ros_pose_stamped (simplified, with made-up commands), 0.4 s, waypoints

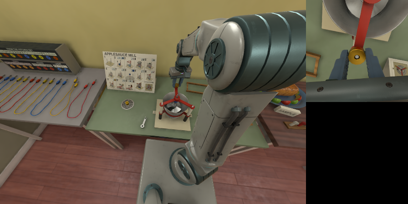R 470 66 199, 0 0 -100, -30 95 0, 28. Base. Camera -4 159 651, 58 7 -81, 12 -99 0
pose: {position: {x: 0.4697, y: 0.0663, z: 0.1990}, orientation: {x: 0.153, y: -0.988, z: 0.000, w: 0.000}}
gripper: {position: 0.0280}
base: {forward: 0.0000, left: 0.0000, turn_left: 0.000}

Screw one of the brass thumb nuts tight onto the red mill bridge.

pose: {position: {x: 0.4697, y: 0.0665, z: 0.1990}, orientation: {x: 0.153, y: -0.988, z: 0.000, w: 0.000}}
gripper: {position: 0.0430}
base: {forward: 0.0001, left: 0.0000, turn_left: 0.000}
